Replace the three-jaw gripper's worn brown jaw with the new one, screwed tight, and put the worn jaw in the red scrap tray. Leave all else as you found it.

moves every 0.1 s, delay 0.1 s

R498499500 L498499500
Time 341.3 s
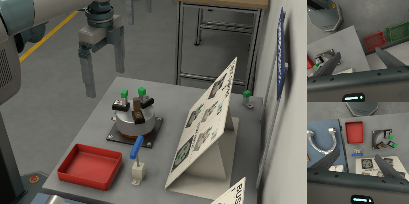C536 R470633461500600500547500588128e396580420 L488642597500600500547500588128e427587655

B504503497
B514511491
B527521483
B536528478
B539529477
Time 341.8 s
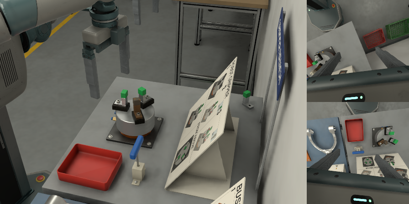C536 R476632458500600500550500587128e401580420 L499641593500600500550500586128e438588654

B534526480
L494496499 B523517485
B509507493
hold
hold
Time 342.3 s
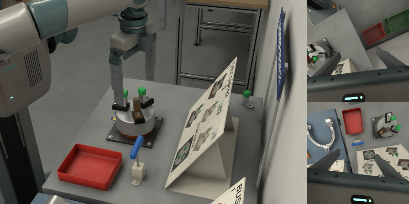C536 R489633453499600500555500584128e411580418 L519643587499600500555500584128e463587651

hold
hold
hold
hold
hold
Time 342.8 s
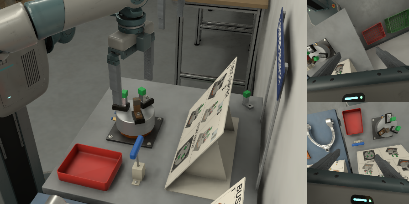C536 R489633454499600500555500584128e412580419 L519643587499600500555501584128e463588650

hold
R498499499
hold
hold
hold
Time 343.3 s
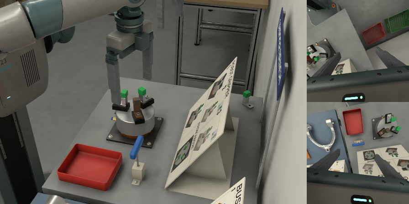C536 R488633453500600500555500584128e412580419 L518642587500600500555500584128e463587650

hold
R497498500 L497498501
L498499502499500500500
L498499503
L498499504498500500500
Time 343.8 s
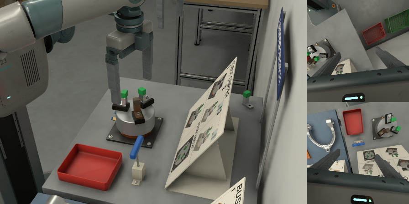C536 R488633453500600500555500584128e411580419 L518642587500600499555501584128e463588651

L497499505e497504505
L497499506498500499500e496505506
L497500506497500499500e495506507
L497500507497500500500e496509509
L496501508496500500500e496510509
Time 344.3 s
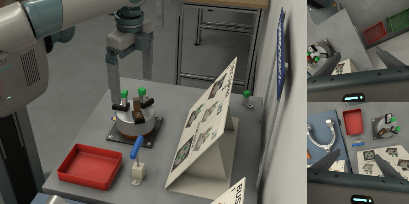C536 R488633453500600500555500584128e411580419 L518643590500600496555503584128e461591654

L496502509496500500500e496512510
L496502508496500500500e496514511
L496502508496501500500e496515511
L496503507495501500500e497517511
L496504507494502500500e496518511
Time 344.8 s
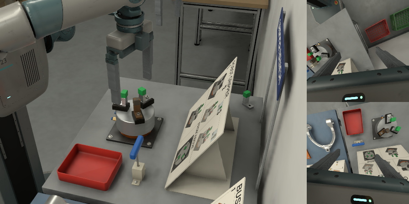C536 R488633453500600500555500584128e411580419 L517644594500599489555509583128e458597659

L496505506494502500500
L496505505494502500500
L497505503494502499500
L497506501494503499500
L497507499493504500500
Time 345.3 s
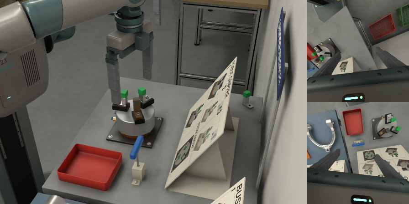C536 R488633454500600500555500584128e411580419 L516647596500598479558517580128e456606664

L497507498493505500500
L497507496493505500500e506526505
L497506493493506499500e507527504
L497506490493507499500e510529502
L498505488493507498500e511527500
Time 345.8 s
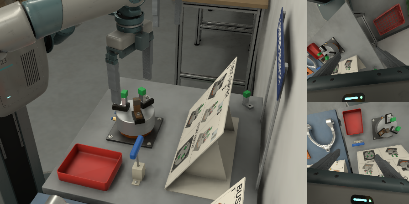C536 R488633454500600500555500584128e411580419 L515650594499595468564525573128e457617668

L498505486494508498500e514528498
L499504484494509498500e516527496
L499503482494509498500e519527493
L499501481494509498500e519524492
L498501479495510498500e520521490
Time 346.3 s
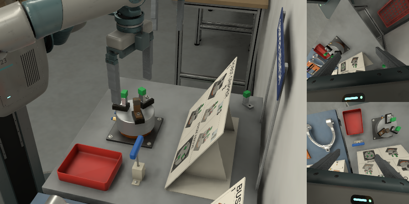C536 R488633453500600500555500584128e411580419 L515652588497591459573530561128e462629667

L497500479496510498500e521517489
L497500478497510499500e521515487
L497500478498509499500
L496500479499509499500
L495501480501508499500e521509483
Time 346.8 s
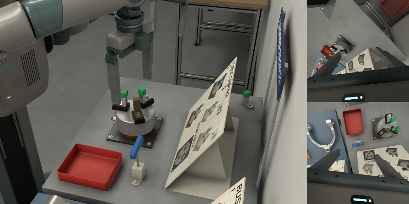C536 R488633453500600500555500584128e411580419 L515653578492589455582531548128e470636663

Re503500502 L494500481502508500500e521504484
L494499481502508500500e519502483
L494498481503508500500e519497482
L494497481504508499500e520496481
L494497483505507499500e518491481
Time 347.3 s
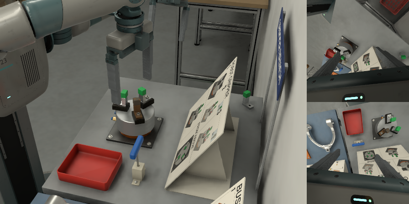C536 R488633454500600500555500584128e411580419 L513653570488590459588529538128e479638656

L494496486505507499500e516490483
L494494488506507498500e515489484
L494493488506506498500e514487484
L495493489506505497500e512484485
L495492491506505497500e511483485
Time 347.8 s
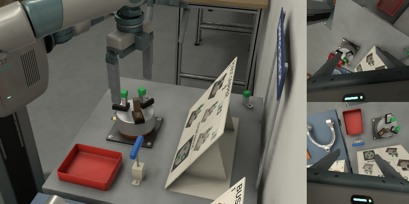C536 R488633453500600500555500584128e411580419 L512651564486594469592524532128e486633649

L495491492506505497500e509483487
L495491494506504497500e509484486
L496490495507504497500e507482488
L497490497507503496500e506481488
L497490497507503496500e504479489
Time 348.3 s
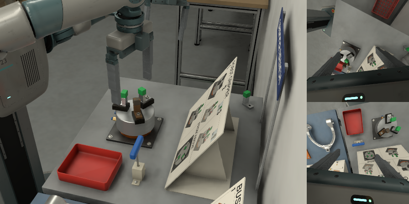C536 R488633453500600500555500584128e411580419 L510648561488597479595517527128e490626644

L496490499506502496500e502480491
L497490499506502497500e502482491
L497489500506501497500e501483493
L497490501506501497500e501483492
L497490501505501496500e500485494
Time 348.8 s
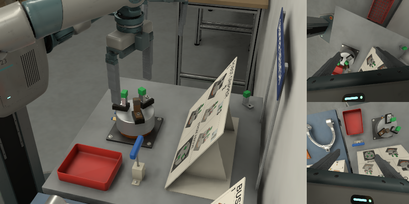C536 R488633453500600500555500584128e411580419 L510644561493599489596510526128e491617640

L497491502505501497500e499486495
L498491502504501497500e499486495
L498492502504500497500e499487495
L498492502504500497500e499489496
L498494502e498490497
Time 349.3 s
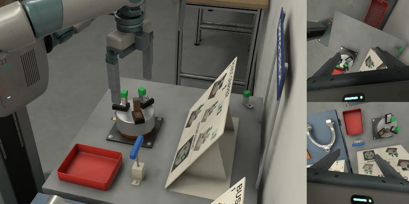C536 R488633453500600500555500584128e411580419 L509641562497600496597503525128e490611638

L498494502503500498500
L498495502
L498496501502500499500
L498497501
hold
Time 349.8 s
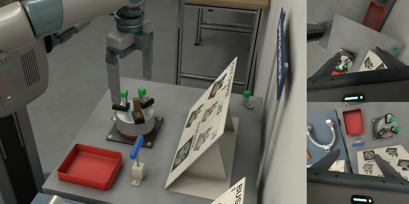C536 R488633453500600500555500584128e411580419 L509639563500600500597501525128e490608637

L498498500
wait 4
L497498499
hold
hold
hold
